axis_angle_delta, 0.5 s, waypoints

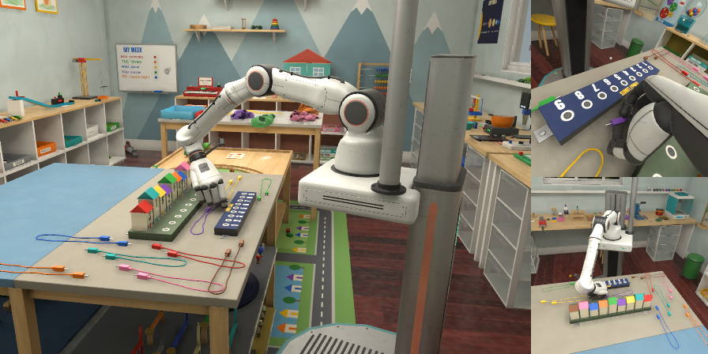R 579 -53 757, -20 -21 -96, -71 71 -1, 12, tips 25 43 154, 25 91 156, 9 61 106, -14 57 94, -30 56 85. Base. Camera -274 1303 1338, 43 -86 -28, -89 -45 2

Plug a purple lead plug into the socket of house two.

position: -0.1 0.1 0.0; rotation: 0.57 0.82 -0.02 0.1; gripper: 0.5; thumb: 0.0 0.5 0.1; index: 0.0 -0.6 0.1; middle: 0.0 0.0 0.0; ring: 0.0 0.0 0.1; little: 0.0 0.0 0.1
base: 0.0 0.0 0.0
